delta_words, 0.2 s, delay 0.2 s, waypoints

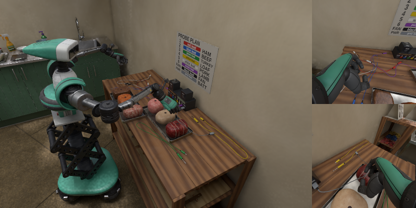R 123 749 998, 29 90 34, 73 2 -68, 11, tips 18 28 106, 18 66 107, 6 44 74, -10 40 66, -21 39 60. L -282 663 1544, 44 81 -40, -63 -4 -78, 11, tips 17 -28 106, 17 -66 108, 6 -44 74, -10 -40 66, -21 -39 60. Base. Camera 905, 0 57 82, 100 0 0

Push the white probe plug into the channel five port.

R right 2 down 1 near 4 ccw 1t500500500i500500500m500500500r500500500l500500500 L right 2 up 1 near 4 tipaway 0 open 1t499500500i500501500m499500500r500500500l500499500 B503520535
